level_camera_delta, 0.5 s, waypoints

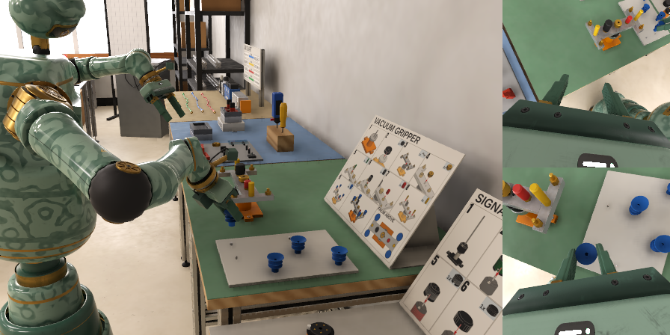R -47 460 1033, 44 81 40, 67 1 -74, 36. L -247 317 1480, 57 77 -28, -44 -1 -90, 64. Base. Camera 555, 0 32 95, 100 0 0

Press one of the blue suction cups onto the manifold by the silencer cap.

R508432583500502500490 L500500500 B500500500
